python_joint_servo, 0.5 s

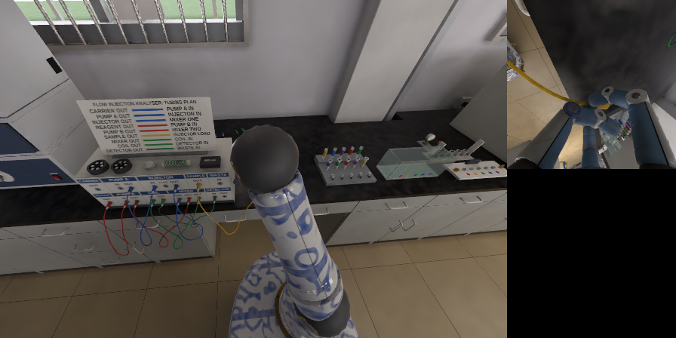R joints -43 27 -27 124 -40 21 97, 506 54 100, 38 -31 -87, 67 -55 49, 14, tips 0 28 102, 8 0 128, -8 0 128. Torso joints 543. Base. Head -5 47. Camera 19 145 747, 68 -6 -73, -9 -100 0
arm.servo_j([-0.759, 0.468, -0.465, 2.161, -0.702, 0.370, 1.691])
arm.gripper.move(0.014)
arm.move_thumb(0.000, 0.028, 0.102)
arm.move_index(0.008, 0.000, 0.128)
arm.move_middle(-0.008, 0.000, 0.128)
torso.move(0.543)
base.move(0.000, 0.000, 0.000)
head.move(-0.086, 0.821)

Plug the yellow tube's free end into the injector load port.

arm.servo_j([-0.889, 0.145, -0.343, 2.271, -0.676, 0.558, 1.515])
arm.gripper.move(0.012)
arm.move_index(-0.008, -0.001, 0.116)
arm.move_middle(0.007, 0.000, 0.116)
